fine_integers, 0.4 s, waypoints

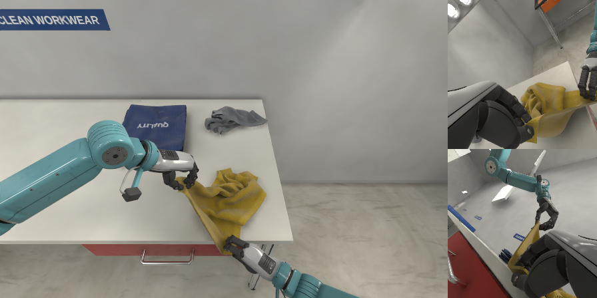R 344 -17 804, 47 67 -58, 33 47 82, 2, tips 16 42 121, 21 58 124, 4 59 124. L 441 105 984, 3 0 -100, -51 86 -2, 4, tips 15 -39 123, 21 -57 125, 4 -58 124. Base. Head 0 46. Camera 123 0 1446, 70 0 -72, 0 -100 0
34399,-1672,80355,7690,24473,12679,168,1628,4152,12136,2087,5779,12387,393,5860,12352,44144,10486,98394,-8304,30045,-146,367,1545,-3884,12259,2109,-5683,12458,426,-5819,12428,0,0,0,13,7998

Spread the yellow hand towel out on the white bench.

34501,-1886,80941,7839,24519,12526,0,1628,4857,11936,2093,5077,12186,393,5649,12356,44130,10497,98394,-8305,30044,-147,0,1645,-4884,11959,2010,-4883,12158,426,-5518,12328,8,21,0,13,8001
